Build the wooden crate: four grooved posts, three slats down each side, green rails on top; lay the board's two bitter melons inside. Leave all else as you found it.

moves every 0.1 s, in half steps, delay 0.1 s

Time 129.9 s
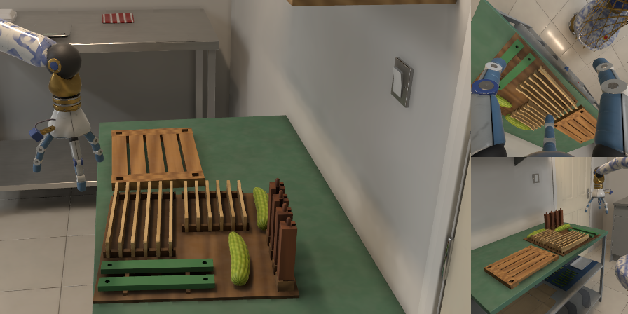C526 R415677589501600500458501591142t500418647i571541647m429541647e338602615

hold
R500494500
R500480500e500482500
R500464500e500464500
R500454500e500454500
R500458500e500458500
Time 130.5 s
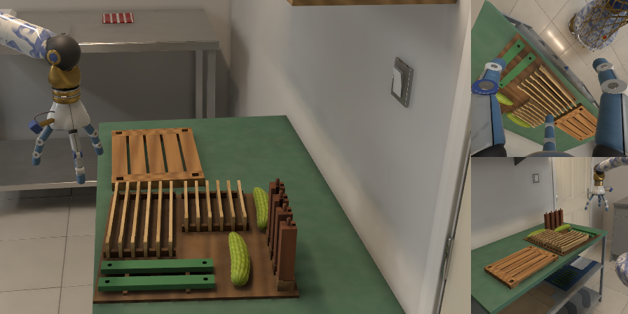C526 R415670589501600500458501591142t500418647i571541647m429541647e338596616

R500466500e500460500
R500482500e500478500
hold
hold
hold
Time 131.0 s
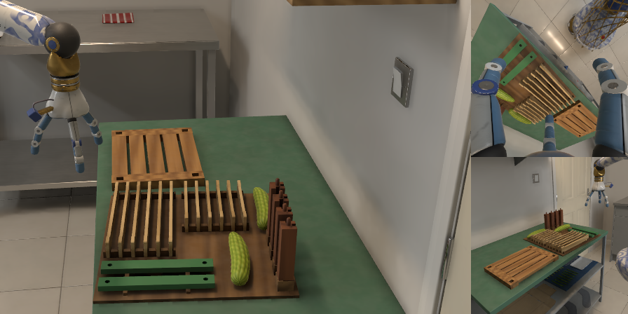C526 R415665589501600500458501591142t500418647i571541647m429541647e338591615

hold
R500500500
B502497499
B506491496
B511483493
B515475491
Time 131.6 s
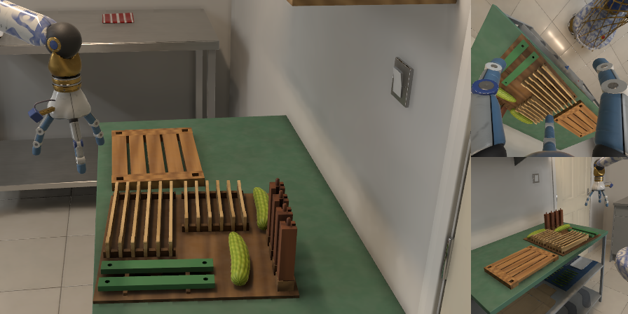C526 R417665587501600500459501591142t500418647i571541647m429541647e340591614

B519468488
B524461485
B527456482
B531449480
B533445479
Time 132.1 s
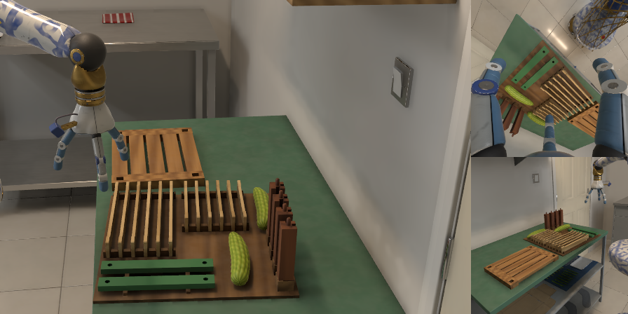C526 R434665566501600500464501593142t500418647i571541647m429541647e357591599

B535442478
B535441477
B536440477
B536440477
B536440477
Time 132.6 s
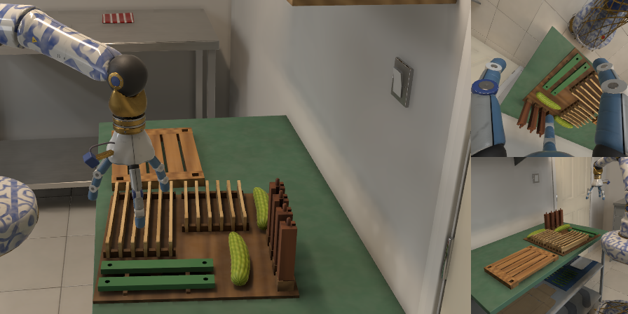C526 R460665529501600500473501596142t500418647i571541647m429541647e389591567

B534443478
B532447479
B529451481
B526457483
B522463486
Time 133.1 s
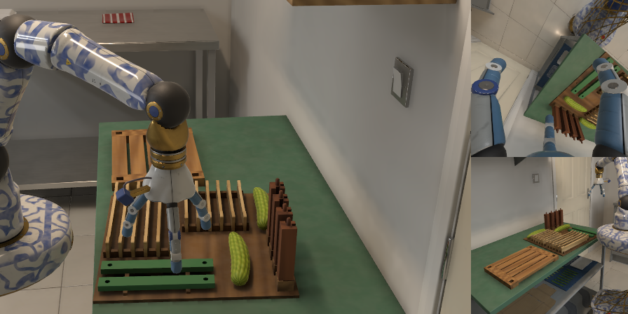C526 R479666497501600500480500598142t500418647i571541647m429541647e411591540

B519470488
B514477491
B509485494
hold
hold
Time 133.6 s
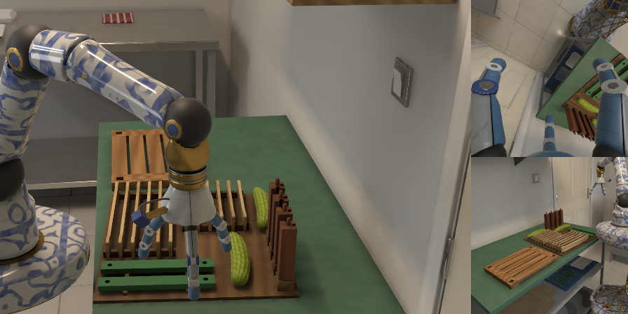C526 R485666484501600500483500599142t500418647i571541647m429541647e418591530

hold
hold
hold
hold
R511504518500510500500
